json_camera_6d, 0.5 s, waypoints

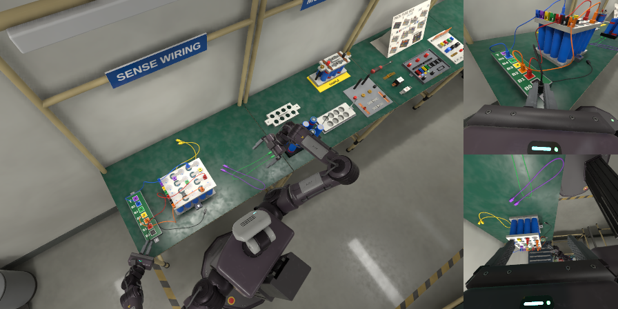R 152 11 1414, -62 61 49, 53 79 -32, 110. L -418 450 1399, 16 -64 76, 98 21 -3, 11. Base. Camera 1560, 7 -42 -91
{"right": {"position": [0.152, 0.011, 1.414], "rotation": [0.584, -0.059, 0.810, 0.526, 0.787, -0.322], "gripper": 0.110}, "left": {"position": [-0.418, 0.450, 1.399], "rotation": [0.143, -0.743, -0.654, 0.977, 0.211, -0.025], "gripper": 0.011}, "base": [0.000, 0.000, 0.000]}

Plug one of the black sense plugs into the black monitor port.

{"right": {"position": [0.152, 0.011, 1.415], "rotation": [0.583, -0.058, 0.810, 0.526, 0.787, -0.323], "gripper": 0.110}, "left": {"position": [-0.419, 0.409, 1.431], "rotation": [0.143, -0.743, -0.653, 0.977, 0.211, -0.026], "gripper": 0.000}, "base": [0.000, 0.000, 0.000]}
